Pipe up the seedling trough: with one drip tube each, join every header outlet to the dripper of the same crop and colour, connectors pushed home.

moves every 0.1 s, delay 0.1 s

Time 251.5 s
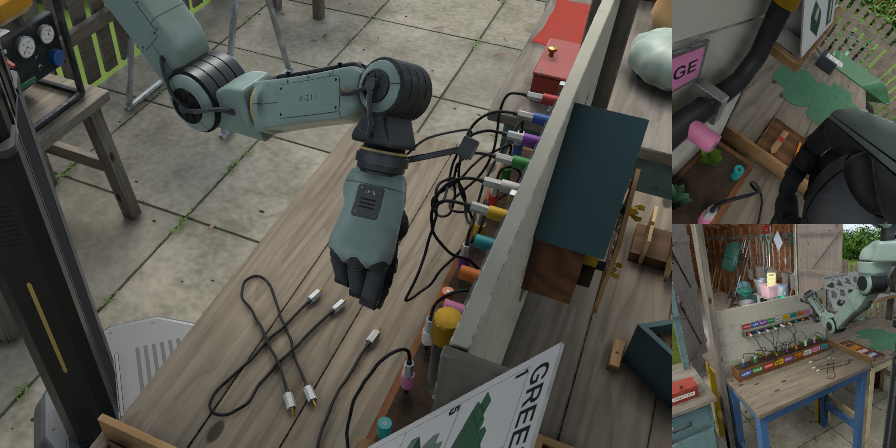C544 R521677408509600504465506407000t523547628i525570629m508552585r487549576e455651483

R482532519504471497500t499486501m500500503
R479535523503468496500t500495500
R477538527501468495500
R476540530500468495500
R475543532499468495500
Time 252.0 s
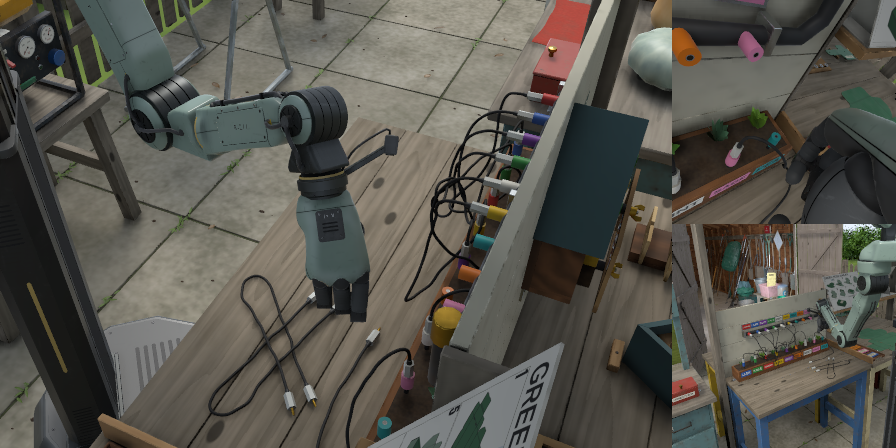C544 R510696420510599514522511403020t522529629i523584631m508552590r487548580e430669496

R475547533499469494500
R476551532499472494500
R478554531499475493500
R491554529500477492500
R507552524502478491500
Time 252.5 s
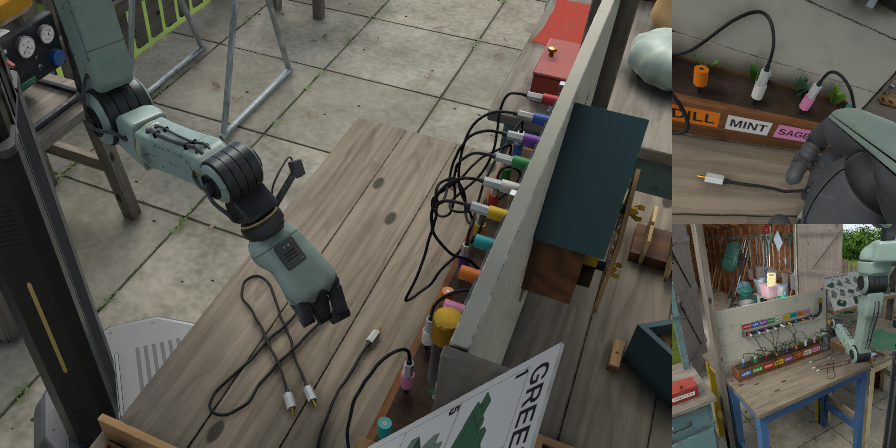C544 R497723438512598517571504429020t522529628i523584631m508552590r487548580e409676512

R526538511502483492500
R540521497502489495500
R540508490502495498500
R531503490
R517500494500500500500
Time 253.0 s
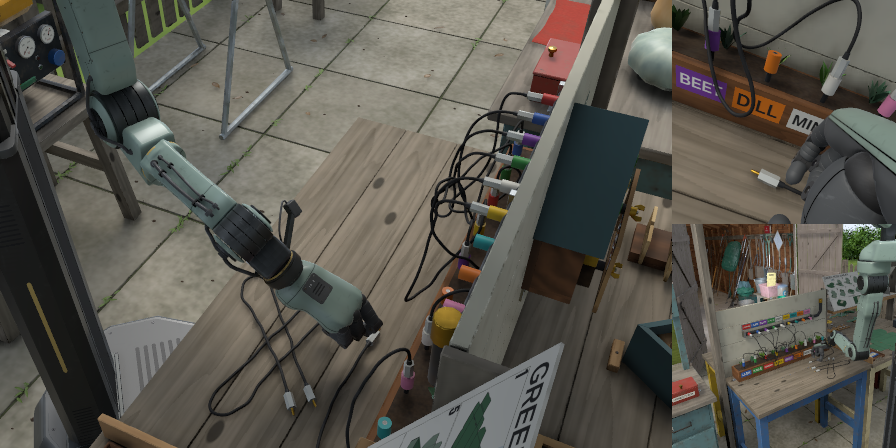C544 R514737441517596524585498447020t522529628i523584631m508552590r487548580e420673502

hold
R500499500
hold
hold
hold
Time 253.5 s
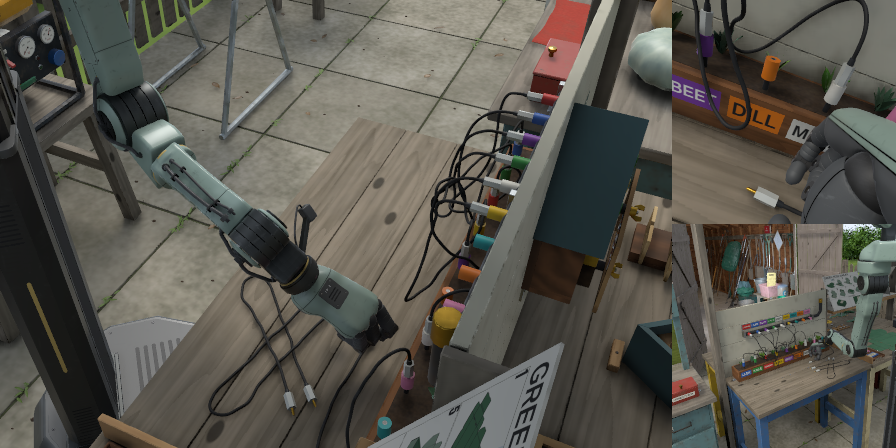C544 R516737440517596524585498447020t522529628i523584631m508552590r487548580e421672501

hold
R499500499
hold
hold
hold
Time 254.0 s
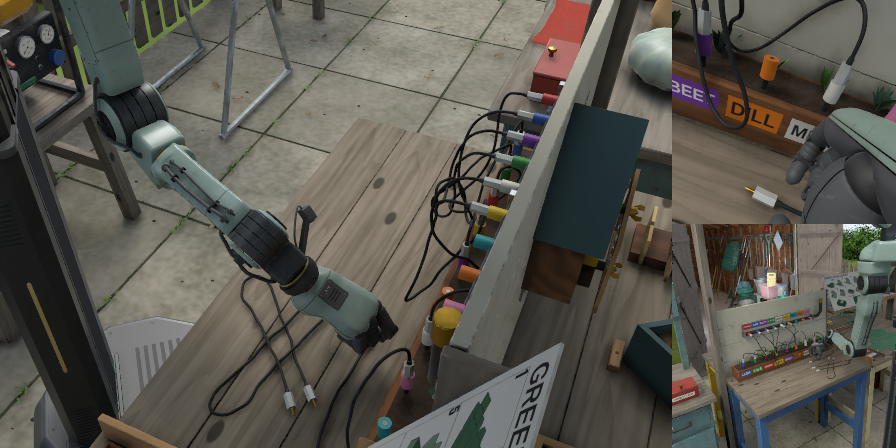C544 R516737439517596524585498447020t522529628i523584631m508552590r487548580e421672500

R504508497t500503500i500497500
R508516495t500505500i501495500
R508518495i501495500
R506517496i501495500
R503513498i500495500
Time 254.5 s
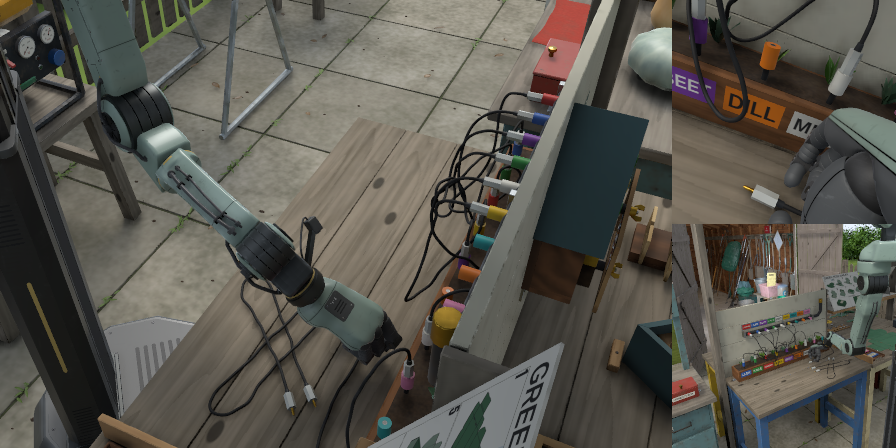C544 R519744437517596524585498447013t522533629i523579631m508552590r487548580e425670496

R500509500t500501500i500495500
R500505501t500502500i500495500
Rt500504500i501495500
R500501500i501495500
Rt500504500i501495500
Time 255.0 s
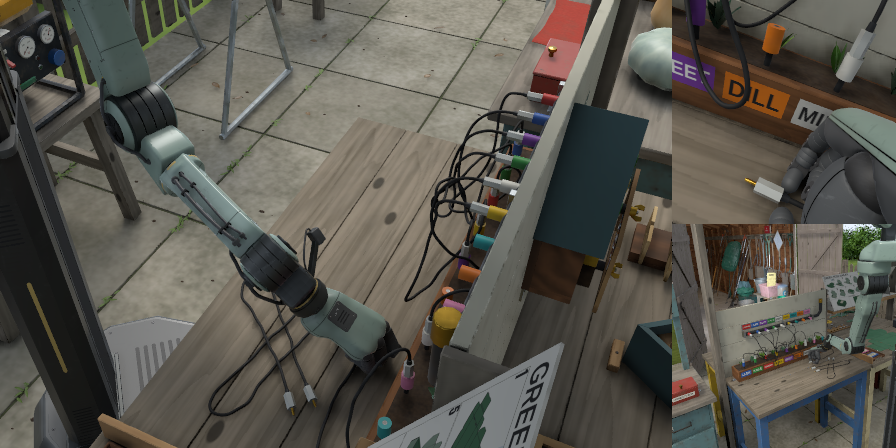C544 R520747437517596524585498447006t522537628i524571631m508552590r487548580e426670496

Rt500503500i500495500
Rt500503500i500495500
Rt500503500i501495500
Rt500504501
Rt499500500i500499499
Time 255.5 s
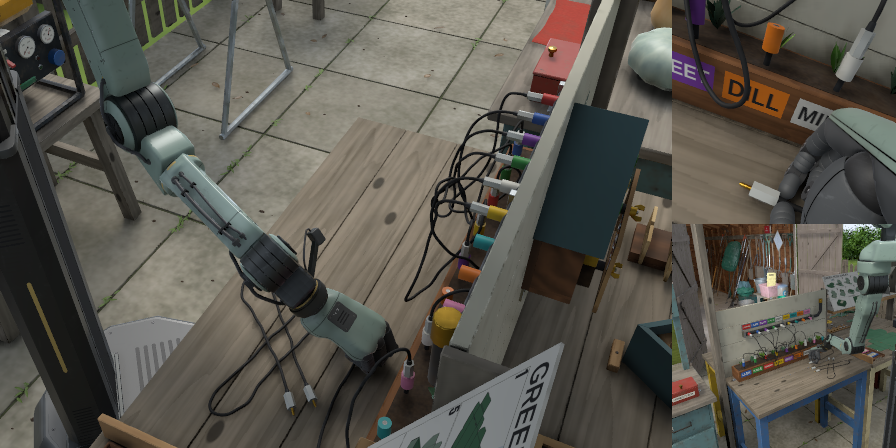C544 R520747437517596524585498447000t523540628i525564631m508552590r487548580e426670496

Rt501512495i502489493m500500498r500500498
Rt502522487i504479485m500499496r500500496
Rt504529482i505474480
R500497500t504526484i504475481m500500496r500500496
R500494500t505525485i505477482m500500496r500500497
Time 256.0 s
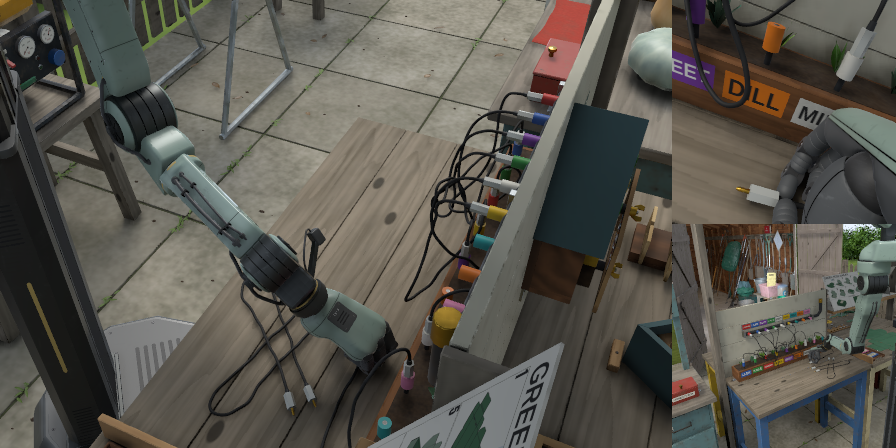C544 R520747437517596524585498447000t521544627i526561630m508551586r487548576e425670496

R500489500t505525485m500500496r500500497
R500486500t505526485i505476482m500500496r500501497
R500490500t505525485i505477483m500500496r500501497
Rt505523487i505479485m500500496r500501497
Rt504521489i504481486m500501498r500501498
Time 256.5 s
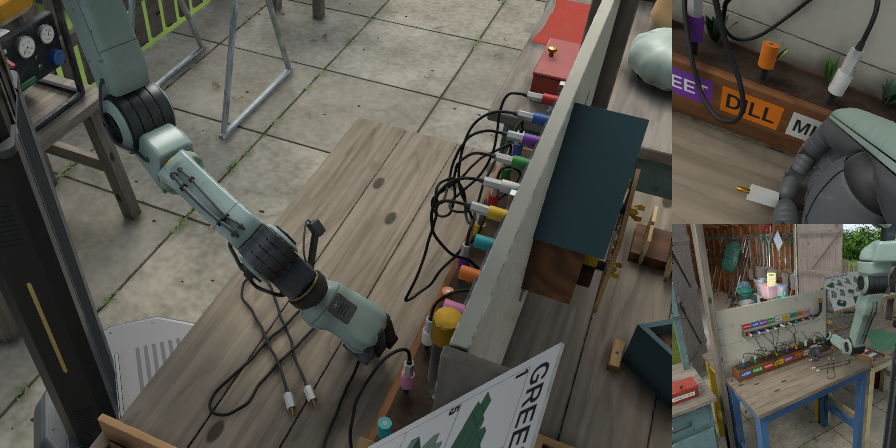C544 R520742437517596523585498447000t521544628i526561631m508552579r487549571e424671497

Rt504518490i504483488m500502499r500502499
R500499500t503515492i503485490m500501501r500501500
R499492499t503512494i503488492m500500502r500500501
R498486498500500501500r500499502
R496484496501501503500t503513494r500500501
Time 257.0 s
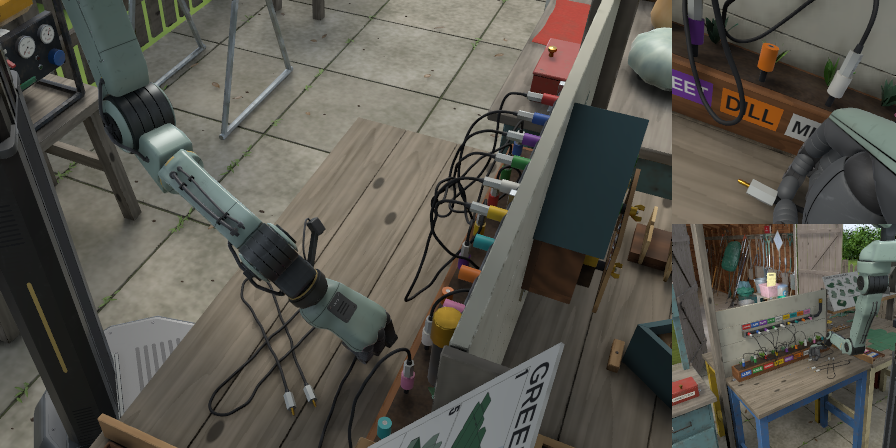C544 R519740437517596523585498447000t521544629i525562631m508553579r487550570e424671497

R492484493501503505500t503514493i503487491m500501499r500501499
R486486486500505508500m500501498r500501498
R481488481500507511500i503486491m500501498
R479485479501509513500t503515492i503486490
R479481479500510513500t503516492i503485490
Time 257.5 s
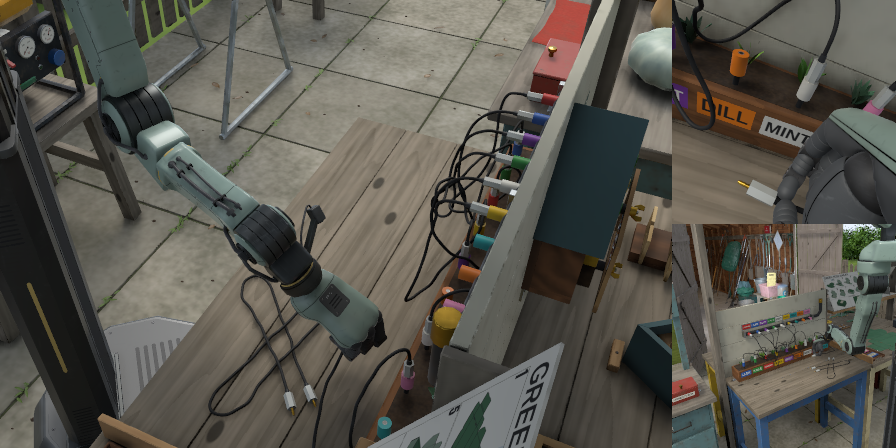C544 R511732430505597523579511440000t521544629i525561631m508554578r487551569e425670495

R479477479499510513500m500499501
R480475479500511512500t503517491i503484489r500499501
R491471480500515509500m500499502
R502468482499518506500t504518490i504483488
R509468485498520504500r500500501
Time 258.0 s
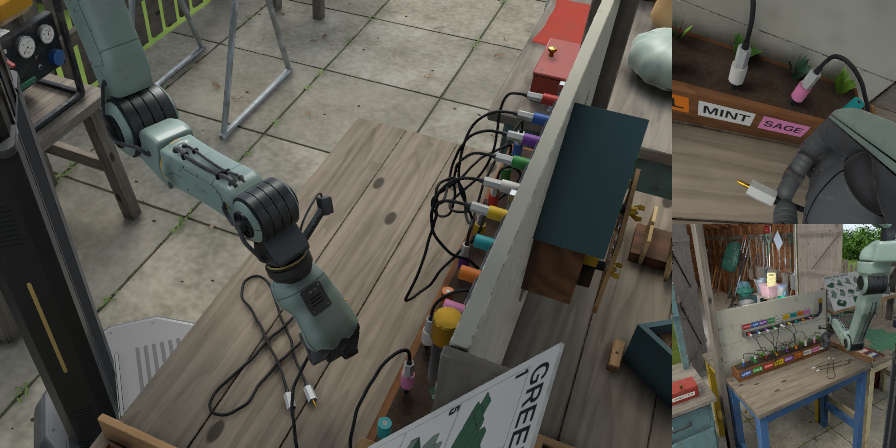C544 R502718419492597524558524422000t521544629i526562631m508553579r487550570e430667489

R512470487498520502500t504519489i504482487
R515471489498520501500
R517473491497521500500
R518475493497521500500t504520488i504481486
R516476494497520500500
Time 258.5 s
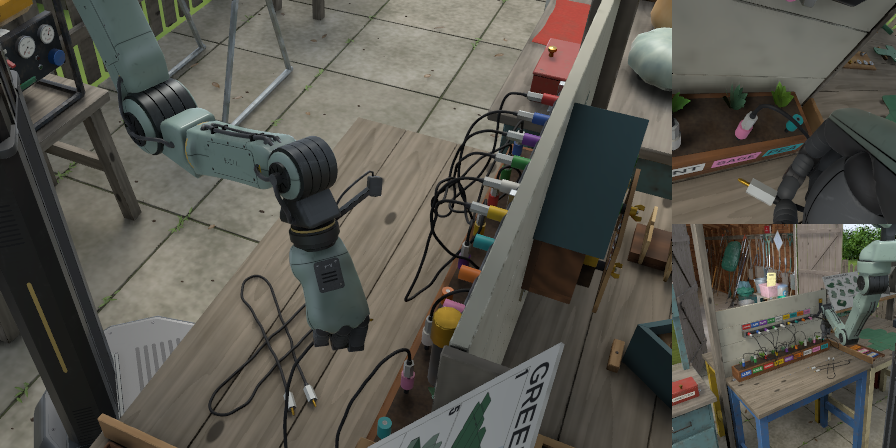C544 R510702412500598522522522405000t521544629i525561631m508553580r487550571e441661485

R515476494496520499500t505521487i505480485r500500499
R514477494495520499500
R511478494494520499500t505522487i505479484m500501499
R508479494494519498500
R507480493494519498500t505524486
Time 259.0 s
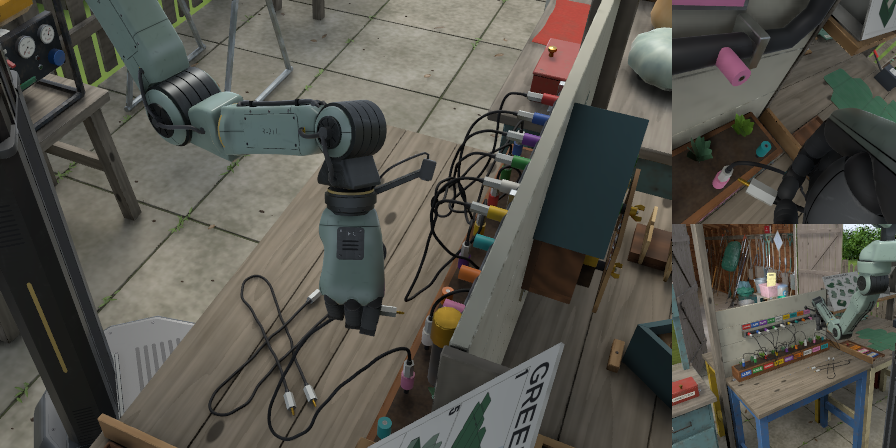C544 R518689408509599512484513402000t520544629i525561631m508553579r487550570e450655483

R508481493494518498500i505478483
R508482494494516498500t506525485m500500499r500501499
R507485495494514498500t506525484i506477482
R508488495496511499500t506523486i505479484
R509491495497508499500t505520488i504481486
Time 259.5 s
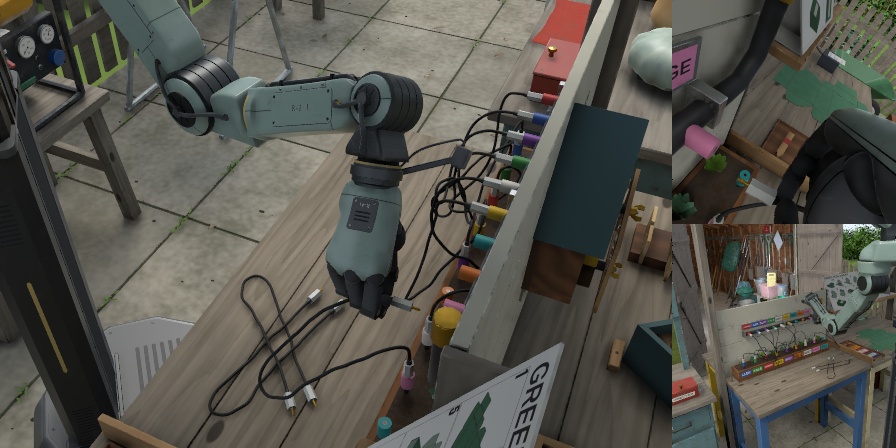C544 R522680404515599497455504411000t520545629i525560630m509554578r487551569e458649482

R510494494498505499500t504516491i503485489m500500498r500500499
R510496494498503500500t504513494i503488492
R506498497t503510495i502490494m500500499
R502499500t503507497i501493496m500500502r500500501
Rt503505498i501495497m500499504r500499503
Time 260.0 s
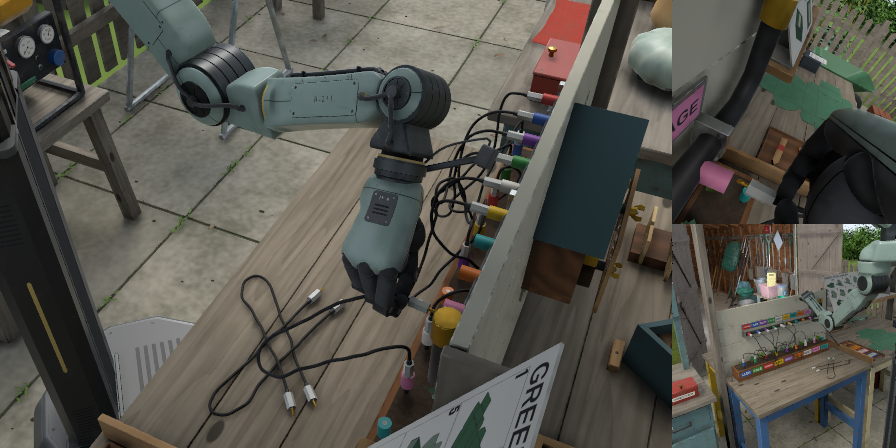C544 R527677401515599493449501414000t520544629i525561631m509554576r487551568e462645481

R499500500500500499500
Rt503507497i501493495m500500503r500499503
R500500500i502492495
Rt503508496
R501499501t503509496i502491494
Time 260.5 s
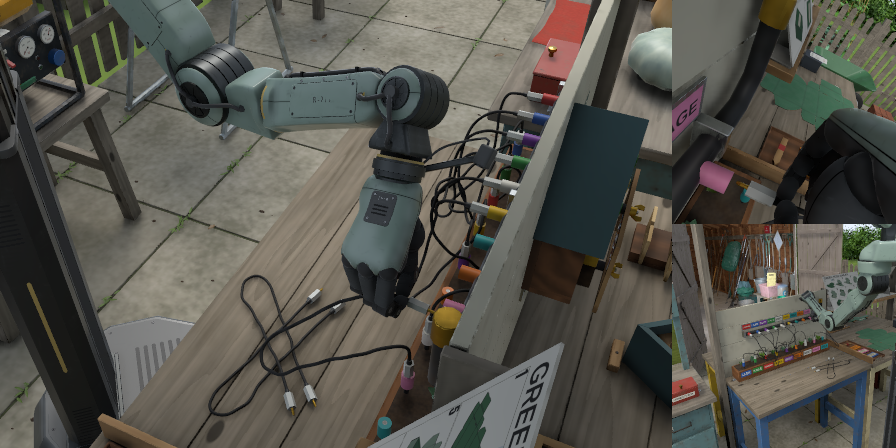C544 R527677401516599493449502414000t520544629i526561631m509553581r487550572e462645481

R502496504
R503493506t503510495i500490493r500500499
R503494504t503507497i500493495
R501498501500500501500t503505498i499495496r500500501
Rm500499502
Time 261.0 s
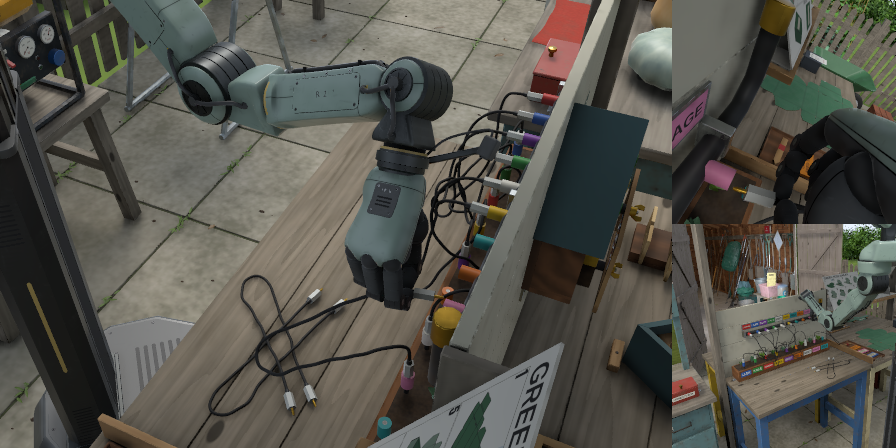C544 R528675403515599492449501414000t520544629i527561631m509553581r487550572e463645481

R500500500
Rt503506497i501493496r500499501
hold
Rt503507497i501492495
hold
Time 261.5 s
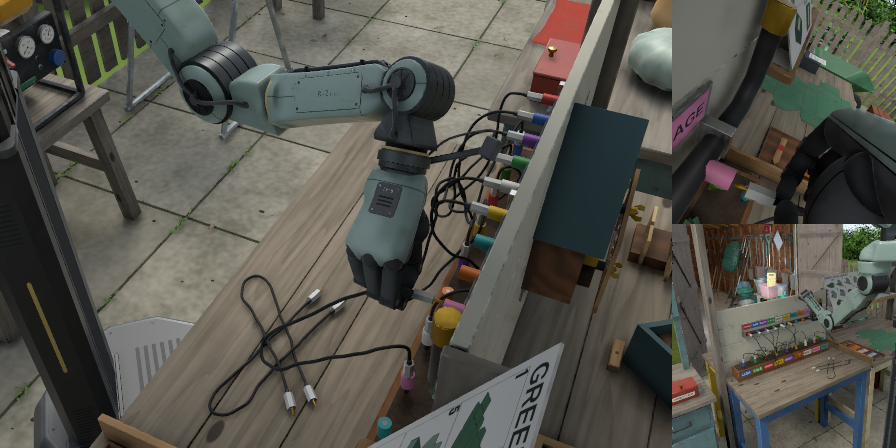C544 R528675403515599493449501414000t520544629i527561631m509552583r487549574e463644481

Rt503505498i500494497
hold
hold
hold
Rt503507497i501494496
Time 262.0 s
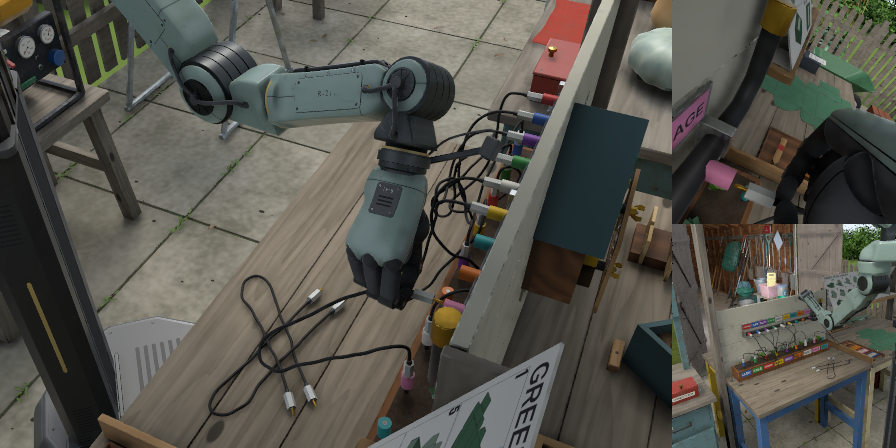C544 R528675403515599493449501414000t520544629i526561631m509552583r487549574e463644481

hold
Rt503508497i501493495
R499500500
R498501498t503509496i501492494m500500499r500501499
R497501497i501491494
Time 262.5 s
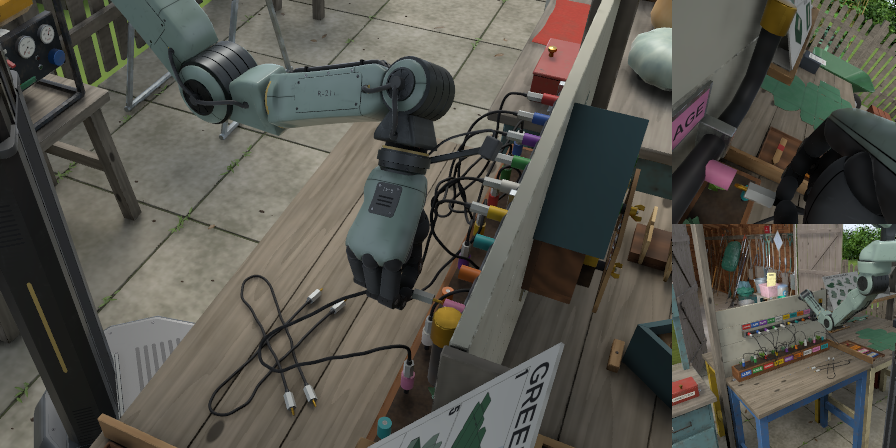C544 R528675403515599493449501414000t520544629i526561631m509552583r487549574e463645481

Rt504510495m500501498r500501498
Rt504511495i502490493
Rm500500498
Rr500500499
R500500500t503507497i500493496
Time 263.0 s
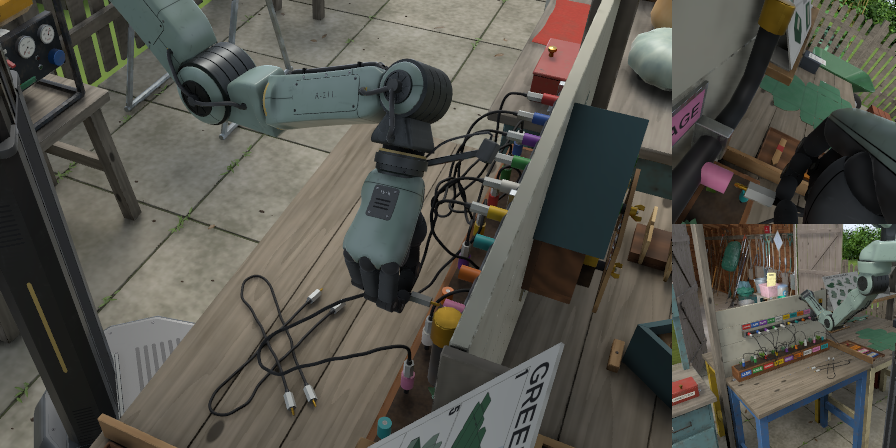C544 R527676402515599493449501414000t520544629i527561631m509553580r487550572e462645481

Rt502505498i499495497m500500501r500500501
R500500500m499500503r500499502
R501500500
R501501499t503507497i501493496r500500502
R502501499
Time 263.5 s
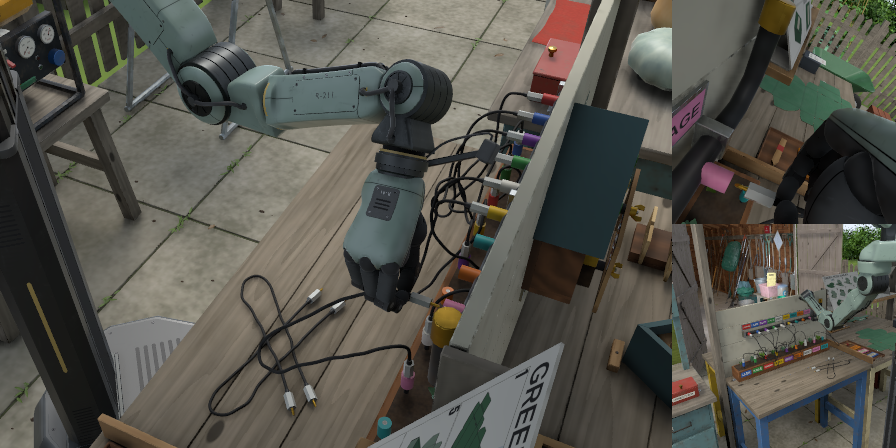C544 R527676402515599493449501414000t520544629i525561631m508552582r487549573e463644481

R503500499
R504500499t504508496i502492495m500500499r500500499
R504500498t504509496i502491494
R505498499r500500498
R508498499t504510495i501490493
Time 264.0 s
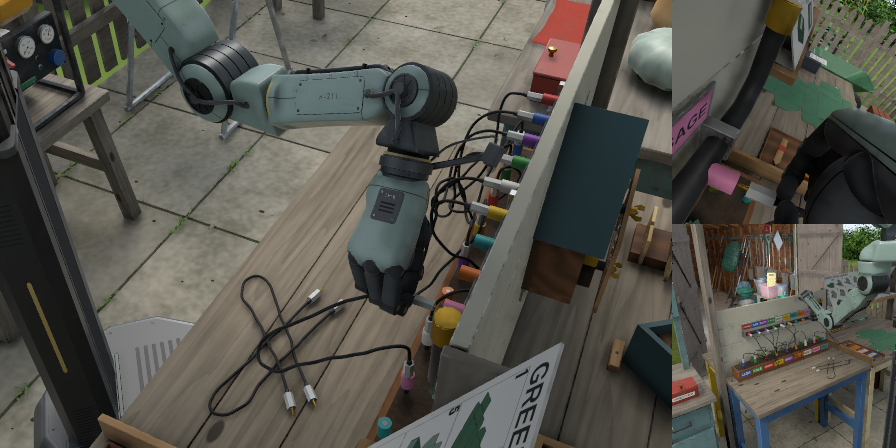C544 R528676401514599493448501414000t520544629i526561631m508552582r487550573e464643480

R510499498t504511495
R512499496i501489493
R514499495t504512494r500500501
R517499495i501488492
R520499494t505512494i502487492m500500501
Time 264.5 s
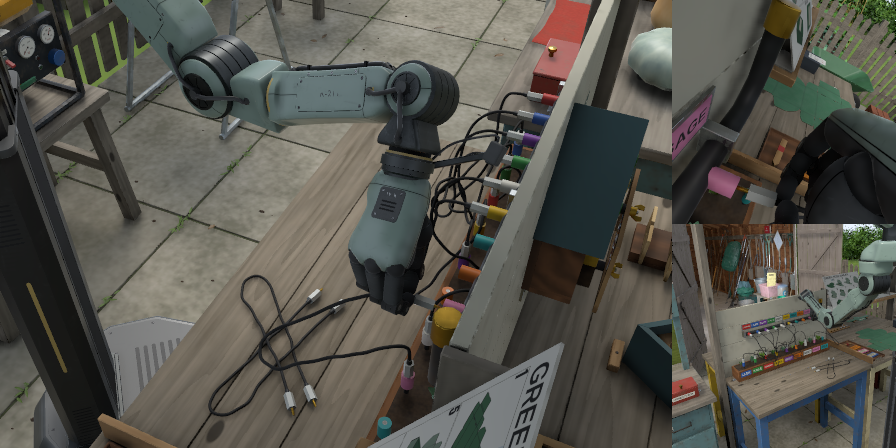C544 R528676401514599493448501415000t519545629i526562631m508552582r487550572e465641479

R522498494t505513493i502486491
R523499495
R522501497
Rt505513492i504481488m500500499
Rt504508496i504484489
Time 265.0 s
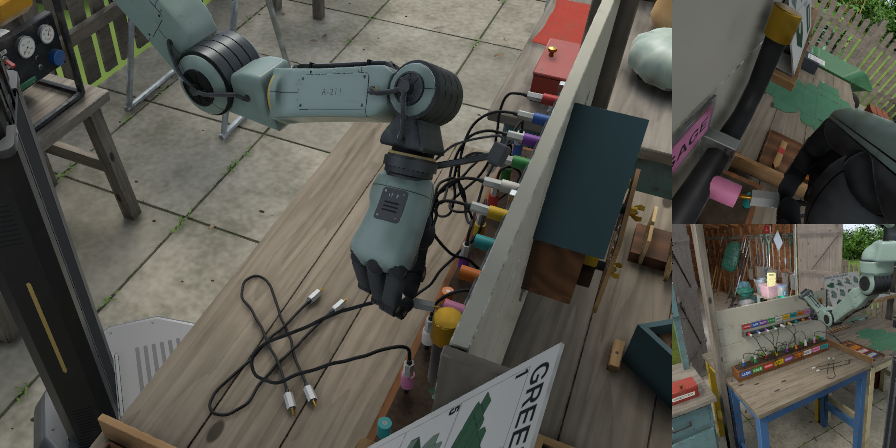C544 R533674399516598492449502414000t521549627i525561631m508552582r487550573e468638478

R501501500t503510495i503486490
Rt503511495i503486490
R493497499t503510495i502490492r500500499
Ri502490492
Rt503511495i502489492
